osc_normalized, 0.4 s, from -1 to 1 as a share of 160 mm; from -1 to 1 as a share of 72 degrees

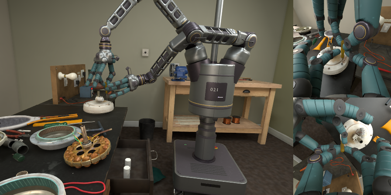R 308 -810 331, -1 0 -100, 92 -40 0, 10, tips 0 -19 231, 37 138 227, 0 19 234, -37 137 227. L 304 -792 291, 51 -83 -22, -86 -52 -1, 15, tips 0 25 232, 37 -124 232, 0 -18 234, -37 -124 232. Camera 1490 -344 496, -97 -13 -21, -14 99 4

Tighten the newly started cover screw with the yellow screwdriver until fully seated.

[0.007, 0.012, 0.002, -0.002, -0.004, -0.688, 1.00, 0.000, 0.000, 0.000, 0.000, 0.000, 0.000, 0.000, 0.000, 0.000, 0.000, -0.001, 0.006, 0.000, -0.001, 0.003, 0.000, 0.000, 0.000, 0.79, 0.000, 0.011, 0.004, 0.000, -0.112, -0.056, 0.000, -0.021, 0.009, 0.000, -0.110, -0.053]
